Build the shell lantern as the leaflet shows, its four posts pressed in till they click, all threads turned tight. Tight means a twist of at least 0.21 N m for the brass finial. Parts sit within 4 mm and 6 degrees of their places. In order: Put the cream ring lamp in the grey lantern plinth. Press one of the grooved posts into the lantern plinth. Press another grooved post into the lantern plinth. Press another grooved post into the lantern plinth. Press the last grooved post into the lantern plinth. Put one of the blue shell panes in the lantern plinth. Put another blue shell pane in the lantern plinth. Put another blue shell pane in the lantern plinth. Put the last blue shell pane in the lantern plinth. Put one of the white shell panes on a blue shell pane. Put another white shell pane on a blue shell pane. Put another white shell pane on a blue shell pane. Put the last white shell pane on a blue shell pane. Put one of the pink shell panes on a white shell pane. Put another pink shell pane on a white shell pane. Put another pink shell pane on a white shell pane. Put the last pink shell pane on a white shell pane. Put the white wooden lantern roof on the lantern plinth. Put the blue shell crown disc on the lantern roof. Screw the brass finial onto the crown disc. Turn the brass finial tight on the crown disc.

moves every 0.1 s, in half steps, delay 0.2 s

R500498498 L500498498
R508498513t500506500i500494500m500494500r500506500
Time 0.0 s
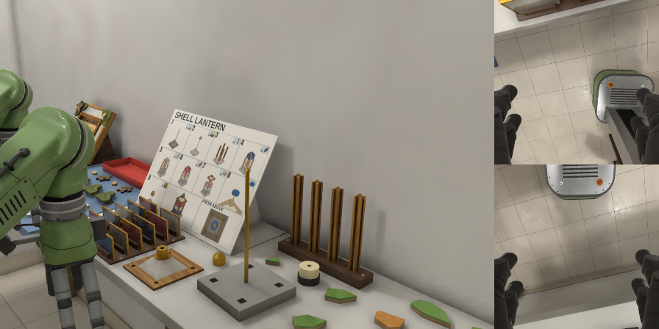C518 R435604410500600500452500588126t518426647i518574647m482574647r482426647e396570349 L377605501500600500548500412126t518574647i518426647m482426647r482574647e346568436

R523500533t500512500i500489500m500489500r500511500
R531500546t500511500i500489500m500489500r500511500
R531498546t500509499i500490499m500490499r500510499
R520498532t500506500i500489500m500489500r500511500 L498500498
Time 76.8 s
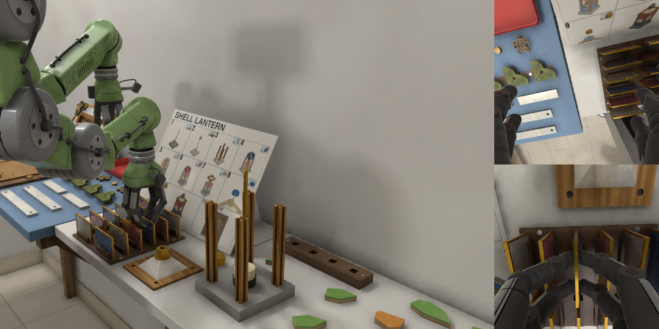C518 R436620532500600501426500433000t518492646i518508646m482508647r482492646e423558455 L406583579500600500548500412126t518574647i518426647m482426647r482574647e375547513

R521470477500510500500
R536472465500518500500
R552472449500526500500
R562470439498532500500
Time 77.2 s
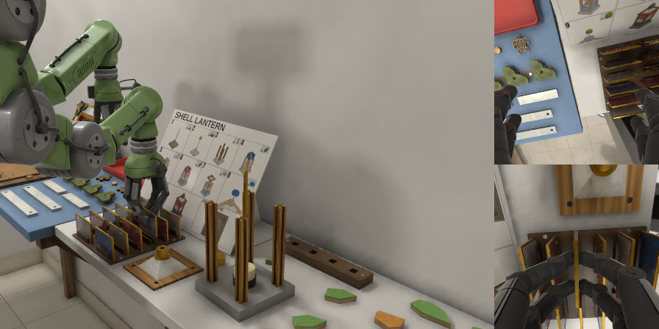C518 R442615527500600501420501441000t518492646i518508646m482508647r482492646e424557452 L406583579500600500548500412126t518574647i518426647m482426647r482574647e375547513

R569466432498534500500
R571464432498536500500
R571466432498536500500
R568466434498534498500
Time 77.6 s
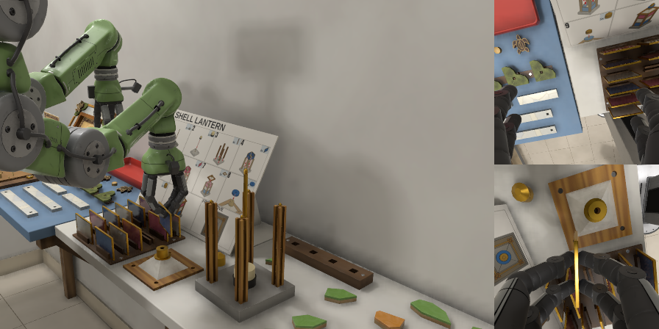C518 R455608515500600501409500459000t518492646i518508646m482508647r482492646e427557443 L406583579500600500548500412126t518574647i518426647m482426647r482574647e375547513

R559470442498530498500
R548476453500524500500
R530486470500516500500
hold
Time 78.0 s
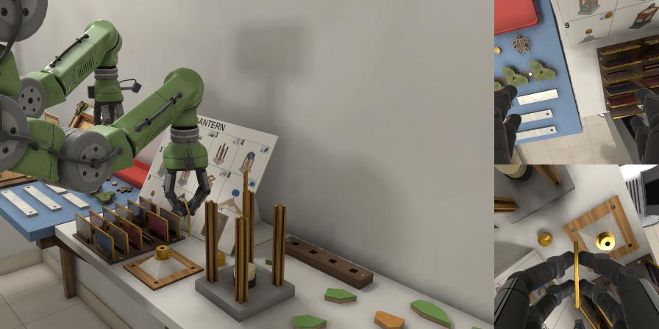C518 R467602503500600501402500480000t518492646i518508646m482508647r482492646e429556437 L406583579500600500548500412126t518574647i518426647m482426647r482574647e375547514

hold
hold
R498498498 B499502500
B496509500
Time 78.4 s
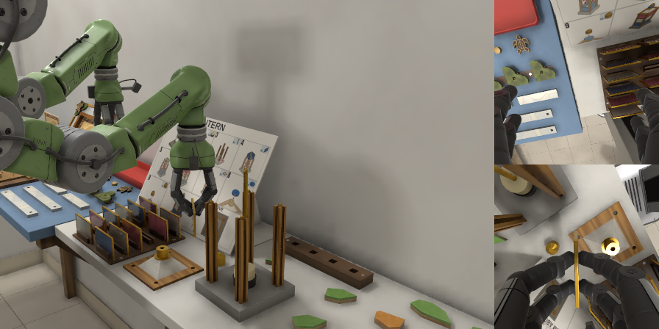C518 R469602502500600500401500483000t518492646i518508646m482508647r482492646e429556437 L406583579500600500548500412126t518574647i518426647m482426647r482574647e375547513

B491522500
B486535500
R489496508498500498500 B482545499
B480548499
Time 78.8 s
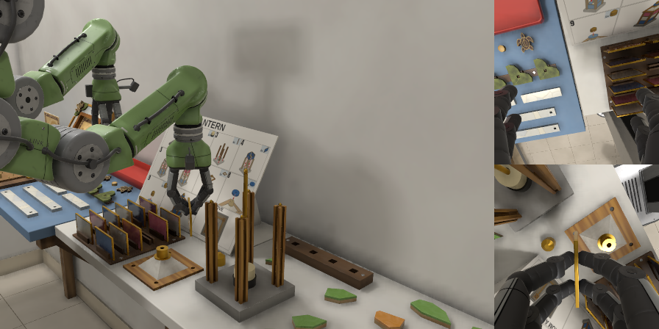C518 R464602506499600501401500483000t518492646i518508646m482508647r482492646e423556442 L401582583499600501547501412126t518574647i518426647m482426647r482574647e368547519

B481547500
B484539500
B489528500
B494514500
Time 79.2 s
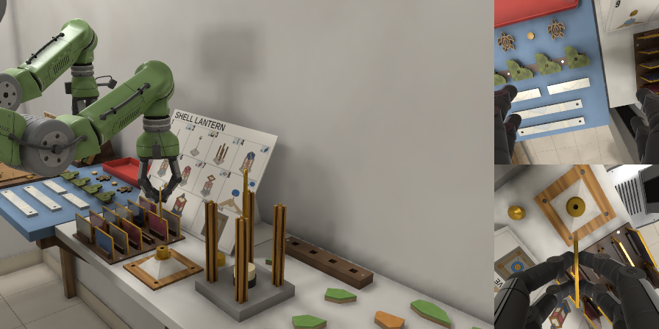C518 R443601523501600499401501483000t518492646i518508646m482508647r482492646e407556456 L380584600501600499547499412126t518574647i518426647m482426647r482574647e352547532

hold
hold
hold
hold
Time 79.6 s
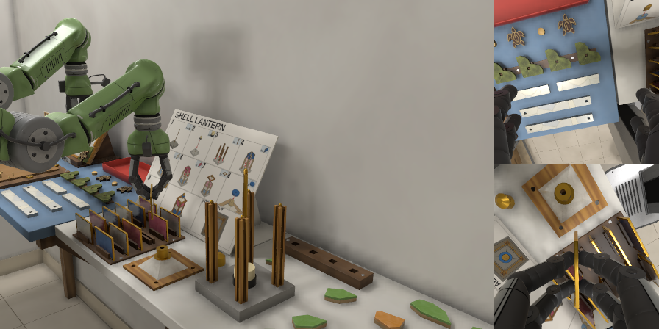C518 R444602522500600500401500483000t518492646i518508646m482508647r482492646e404556458 L381583599500600500547500412126t518574647i518426647m482426647r482574647e349547534

hold
hold
hold
hold
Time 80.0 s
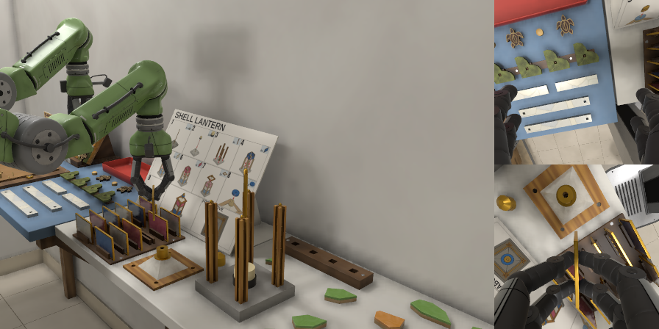C518 R443602523500600500401500483000t518492646i518508646m482508647r482492646e404556458 L380583600500600500547500412126t518574647i518426647m482426647r482574647e349547535

hold
hold
R524484485500510500500
R549470471500520500500
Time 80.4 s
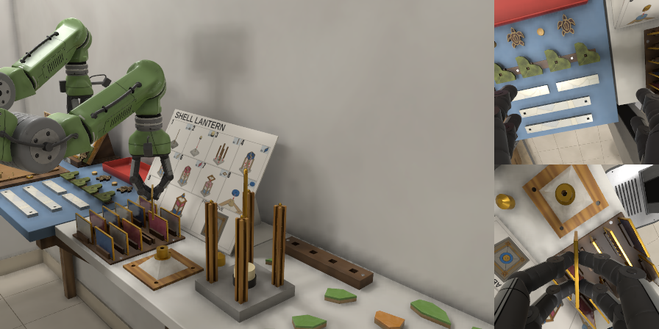C518 R444602522500600500401500484000t518492646i518508646m482508647r482492646e404556458 L380583600500600500547500412126t518574647i518426647m482426647r482574647e349547535

R569458460500528500500
R579454455500532500500
R584452452500534500500
R586452450500534500500
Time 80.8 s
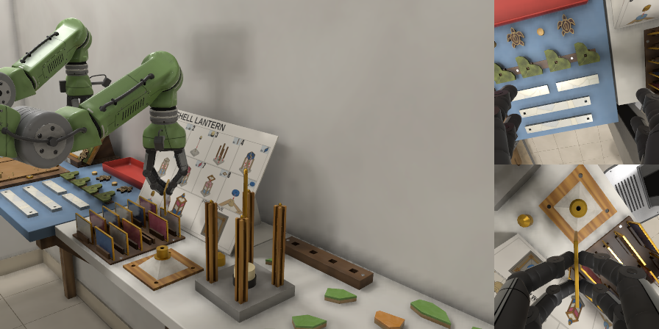C518 R459593514500600500400500505000t518492646i518508646m482508647r482492646e409552458 L380583600500600500547500412126t518574647i518426647m482426647r482574647e349547535

R586452450500534498500e543460502 Le500502500
R584452452500534498500
R582452452500534498500
R582452452500534500500
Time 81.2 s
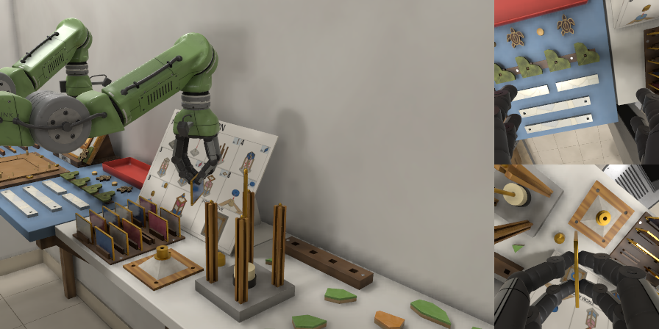C518 R477583505500600500404500530000t518492646i518508646m482508647r482492646e418544458 L380583600500600500547500412126t518574647i518426647m482426647r482574647e349547535

R584450452500532500500
R584452452500532498500
R583456454500528498500
R576460453500522498500
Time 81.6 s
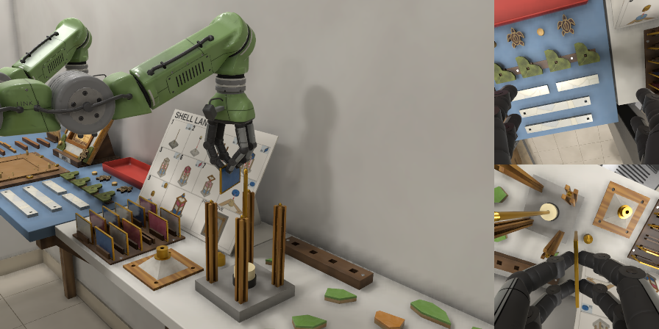C518 R493574496500600501413499549000t518492646i518508646m482508647r482492646e430536459 L380583600500600500547500412126t518574647i518426647m482426647r482574647e349547535

R565460443500518498500
R552462434500516498500
R537470428500516498500
R519484431500516500500
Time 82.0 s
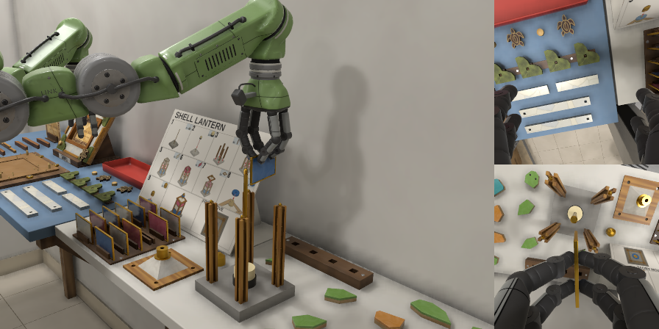C518 R509565483500600500422500562000t518492646i518508646m482508647r482492646e440528456 L380583600500600500547500412126t518574647i518426647m482426647r482574647e349547535

R493510434500520500500
R472532439498522498500
R465542452498520500500
R469538468500514500500
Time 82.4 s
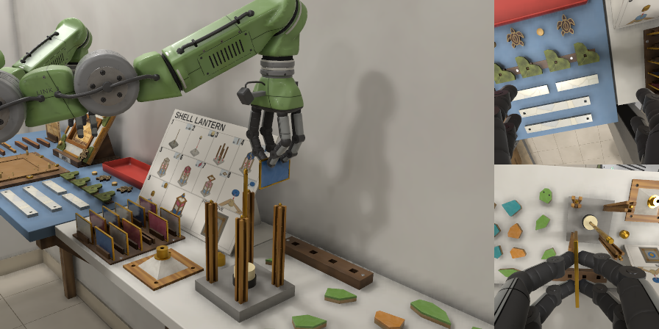C518 R508568471500600500430500572000t518492646i518508646m482508647r482492646e438531450 L380583600500600500547500412126t518574647i518426647m482426647r482574647e349547535

R481532482500508500500
R491528493
R498516498
hold
